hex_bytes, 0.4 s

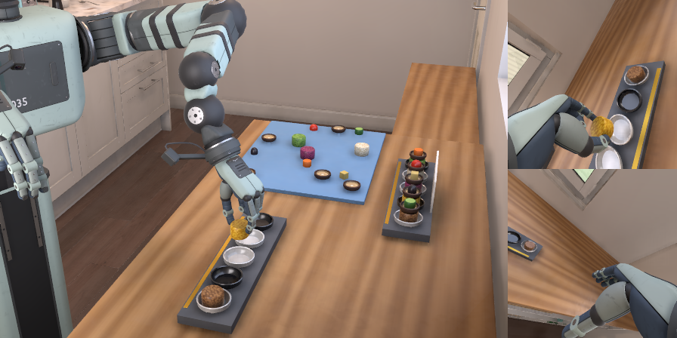R -308 354 717, 0 100 0, 74 0 -67, 81, tips 13 -10 103, 18 89 104, 3 90 105, -11 90 102. L -24 550 918, -1 100 0, -74 -1 67, 17, tips 13 -18 104, 13 -59 105, 5 -37 57, -8 -35 51. Base. Camera 639, 0 43 90, 100 0 0

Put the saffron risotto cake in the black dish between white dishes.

7FC800801800800800000800800800800800800800800800800800800AB16B689E8157FE877F8A800800800800800800800800800800800800800800800
